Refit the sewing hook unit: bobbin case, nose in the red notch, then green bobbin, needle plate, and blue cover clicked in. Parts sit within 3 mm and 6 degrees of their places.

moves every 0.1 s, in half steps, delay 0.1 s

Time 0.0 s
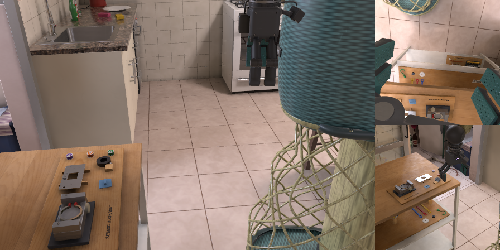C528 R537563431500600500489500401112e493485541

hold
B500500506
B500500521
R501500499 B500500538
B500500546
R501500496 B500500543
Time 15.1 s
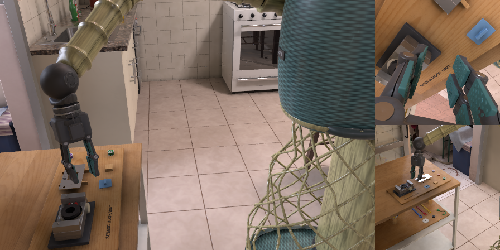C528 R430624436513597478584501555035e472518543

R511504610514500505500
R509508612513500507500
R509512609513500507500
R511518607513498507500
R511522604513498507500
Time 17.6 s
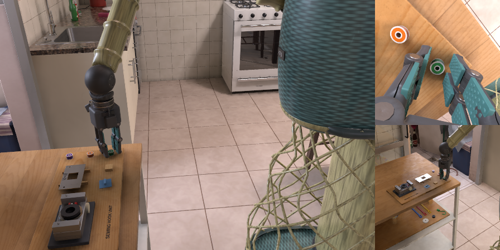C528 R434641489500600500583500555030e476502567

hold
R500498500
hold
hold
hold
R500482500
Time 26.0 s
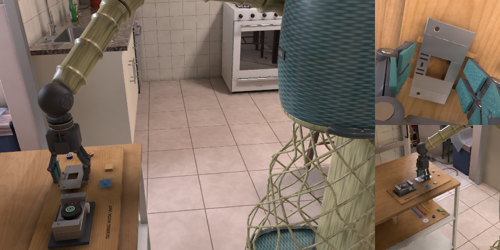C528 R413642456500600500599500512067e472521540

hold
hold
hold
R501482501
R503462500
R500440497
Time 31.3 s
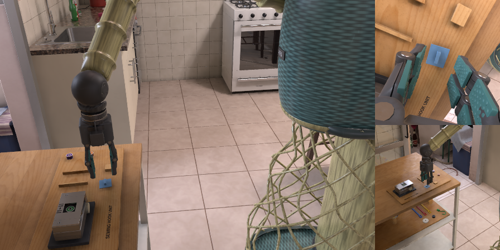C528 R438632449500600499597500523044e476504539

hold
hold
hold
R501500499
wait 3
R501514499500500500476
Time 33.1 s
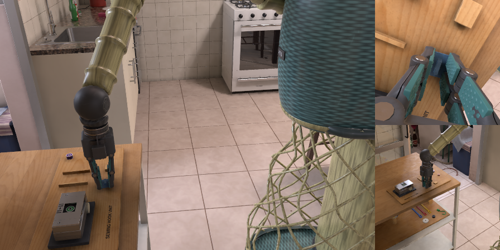C528 R438642449500600500597500523020e475511537

R500500500500500500480
hold
R500500500
hold
hold
R501480499
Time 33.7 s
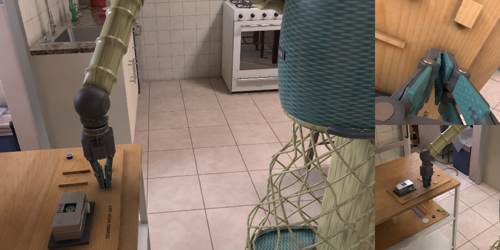C528 R438642449500600500597500523005e475511537

R501458499
R499432499500502500500
R497422494500504500500
R491436475500506500500
R485462449501506499500
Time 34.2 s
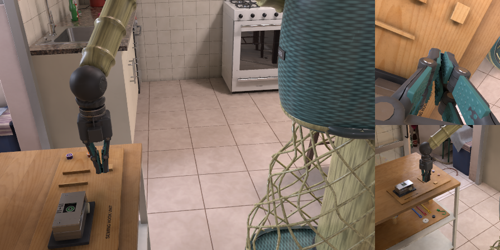C528 R437627448500600499598501521005e477502539

R477486423501504499500
R471498403500504500500
R468500395500506503500
R468500397500506503500
R473500407499506501500
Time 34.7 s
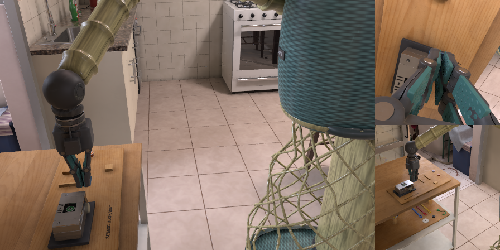C528 R430624424501600501599499516005e478510522

R476502424
R485508452499504504500
R494514477
R497510494499502501500
hold
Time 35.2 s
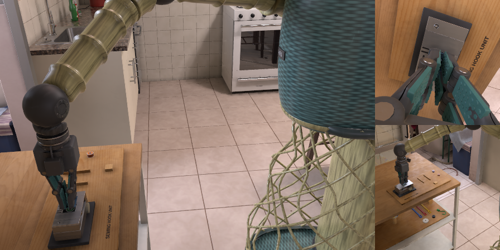C528 R426626410500600500599500512005e482521506

hold
hold
R501506499
R501514499
R500516500
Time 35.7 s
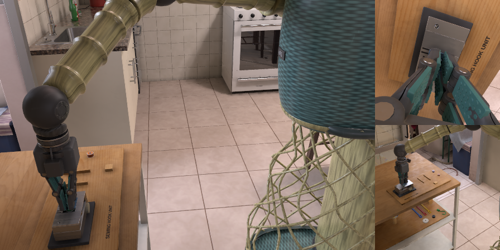C528 R426626410500600500599500512005e482522506

R499512501
R500512500
R500514500
R500522500
R500526500
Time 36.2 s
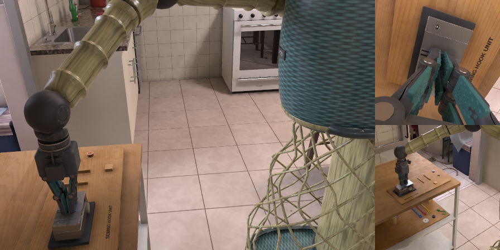C528 R426629410500600500599500512005e482524506

R500530500
R500532500
R500532500501498499500
hold
R500522500
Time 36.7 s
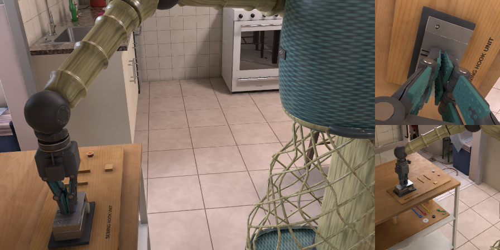C528 R426629410500600500599500512005e482525505

R500512500
R500504500
R500498500
hold
hold
R501500501
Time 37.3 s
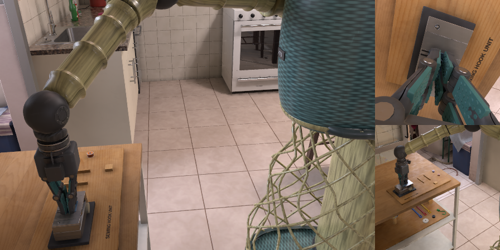C528 R426629410500600500599500513005e482524506

R501504501
hold
R500504500500500500518
hold
hold
hold
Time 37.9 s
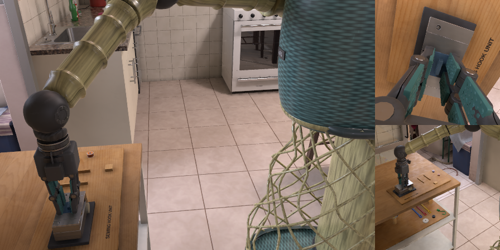C528 R426629410500600500599500512024e481524506

R503500500
R503484500
R503460500500500500540
R510428498500500500540e509446505
R521408498500500500540
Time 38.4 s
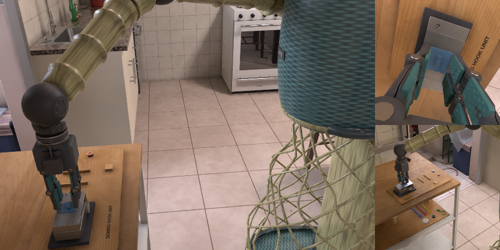C528 R426625410500600500599500512028e482521507

R535402495500500500540
R544412495501500499540
R535436495501500499532
R523458497
R513482498
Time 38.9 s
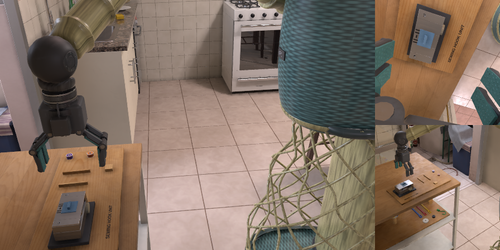C528 R435601409499600500599501512112e485503510

R503494500
hold
hold
hold
hold
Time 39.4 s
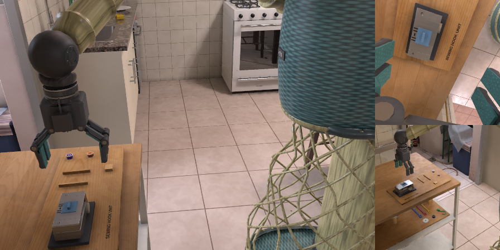C528 R436599408500600500599500512112e486501510

hold
hold
hold
hold
hold
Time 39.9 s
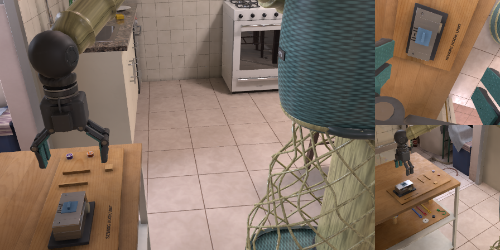C528 R436599408500600500599500512112e486501510

done
